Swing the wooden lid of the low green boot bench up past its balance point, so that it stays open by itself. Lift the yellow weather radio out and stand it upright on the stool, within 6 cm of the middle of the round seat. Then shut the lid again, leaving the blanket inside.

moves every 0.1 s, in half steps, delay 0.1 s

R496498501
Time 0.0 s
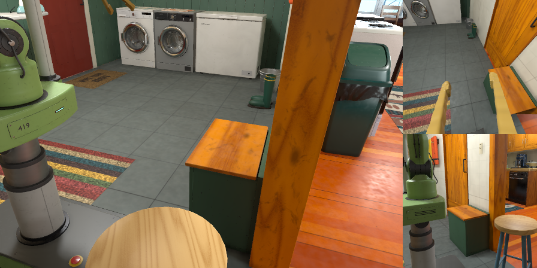C528 R418521572537570561592483464096e327418422

R496504503
R496514503e493508521
R494528503e492526517
R494538503e492538517
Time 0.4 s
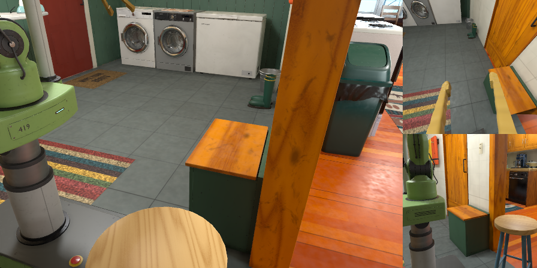C528 R418524572537571561592483464096e327419422

R496548503e495538523
R496554503e498536527
R496548501e495536523
R496542501e492536517
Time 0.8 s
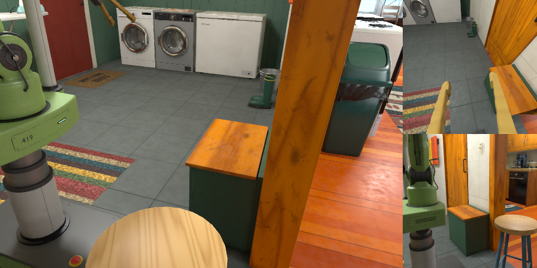C528 R418534572537570561592483464096e327428423

R496540501e492536517
R496540503e492536517
R496538501e492538517
R496540501e492538517
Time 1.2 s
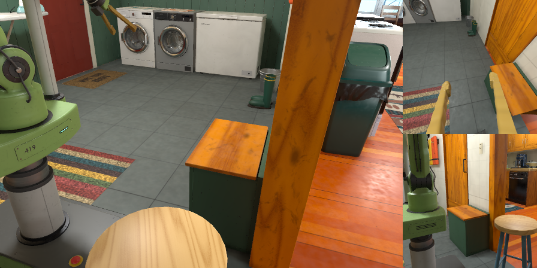C528 R418543572537570561592483464096e327437423

R496540503e494538517
R496540503e494538517
R496540501e494538517
R496536501e492538513
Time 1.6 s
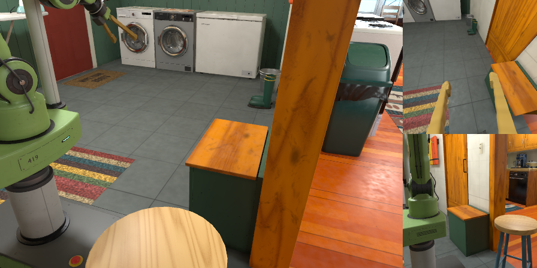C528 R418552572537571561592483464096e327446423

R496524503e489536510
hold
hold
hold
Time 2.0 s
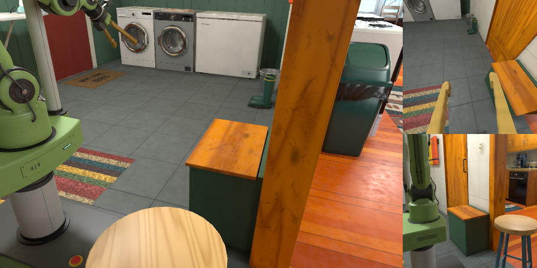C528 R418556572537571561592483464096e327454422

hold
hold
R504508487499496496460
R516516470501490492460
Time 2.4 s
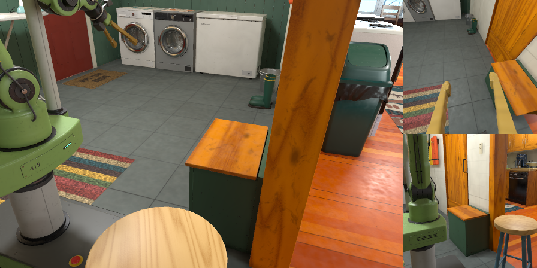C528 R418556571537570561592483465096e327453422

R526522454502484488460
R533526445502482484460
R534530441502482482463
R535530443502480482500
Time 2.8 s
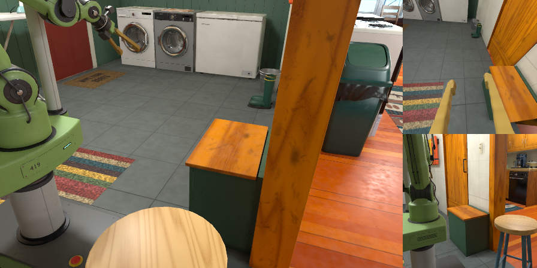C528 R425562561535566567594474476067e319455424

R537530445500480482500
R537530445498480482500
R535530447498480482500
R537532449498480482500
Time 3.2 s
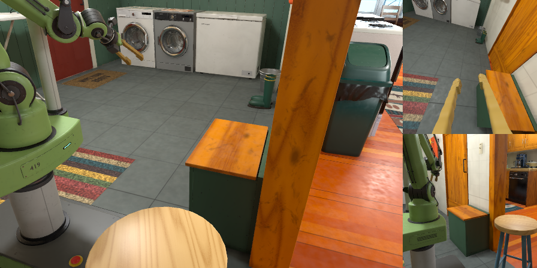C528 R433568548532560573592462490044e314453436

R541536448495476480500
R546542449493474481500
R546544451491472481500
R546546455489472481500
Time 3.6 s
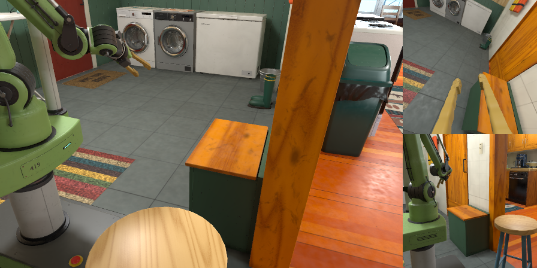C528 R443577537527556578586449507044e327447453

R546548464487472482500
R545550472485470480500
R542550480481470480500
R541550488479470483500
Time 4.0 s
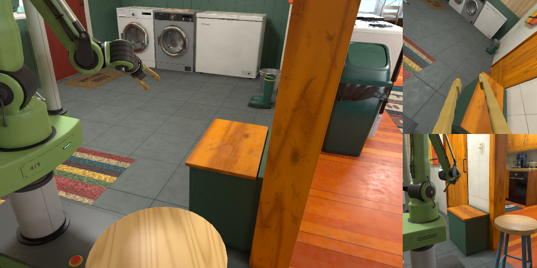C528 R453587529519558579573438528044e354446462

R536548497478472483500
R535544505478474483500
R528540512476474483500
R527540519474476485500
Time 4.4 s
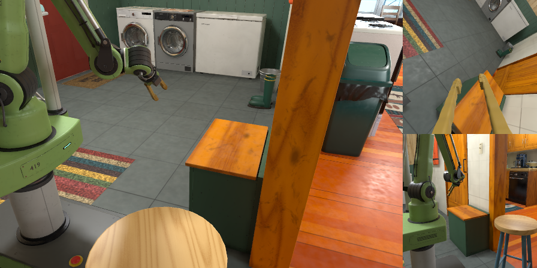C528 R461598529512567573556435551044e372448465

R523538523472478486500
R522536527472478484500
R520532530472478484500
R518532530472480486500
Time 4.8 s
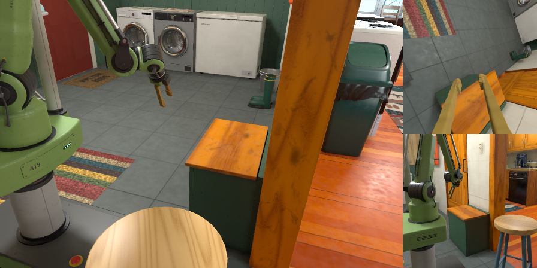C528 R466606534509580560538442572044e380450470

R518532528472480486500
R518530526474478483500
R518528526474478483500
R518528526472480484500
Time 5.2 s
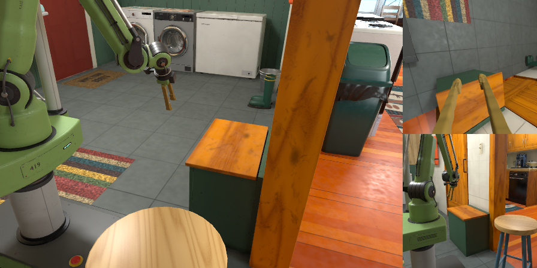C528 R471614540510589544519455587044e384452476

R518528526472480484500
R517528524474478485500
R517526524474478485500
R517526524472480484500
